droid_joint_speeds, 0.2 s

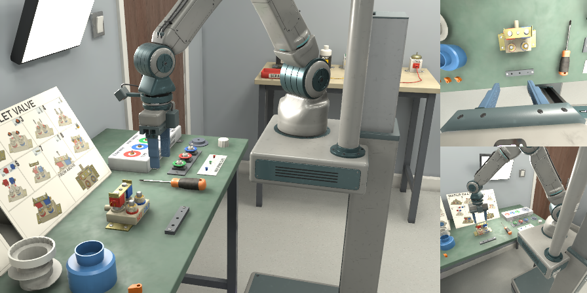R joints -53 28 4 104 -2 48 55, 338 412 181, -1 0 -100, 4 -100 0, 60. Torso joints 547. Base. Camera -77 1350 603, 26 -90 -36, -96 -28 0

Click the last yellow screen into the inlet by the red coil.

done
